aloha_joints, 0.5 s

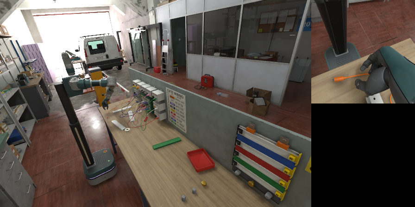R joints 86 24 -125 111 106 -54 -50, 287 -31 958, -8 -39 -92, -66 71 -25, 12, tips 15 28 124, 16 66 126, 6 43 74, -10 40 66, -21 39 59. Torso joints 867. Base. Camera 80 -1814 1763, 40 80 -44, 86 -49 -11
[1.508, 0.410, -2.184, 1.932, 1.842, -0.937, -0.879, 0.12, 0.015, 0.028, 0.124, 0.016, 0.066, 0.126, 0.006, 0.043, 0.074, -0.010, 0.040, 0.066, -0.021, 0.039, 0.059, 0.867, 0.000, 0.000, 0.000]

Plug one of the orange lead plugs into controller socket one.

[1.358, 0.220, -2.182, 1.673, 1.960, -1.324, -1.301, 0.12, 0.015, 0.028, 0.125, 0.015, 0.065, 0.126, 0.006, 0.043, 0.074, -0.010, 0.040, 0.066, -0.021, 0.039, 0.059, 0.867, 0.000, 0.000, 0.000]
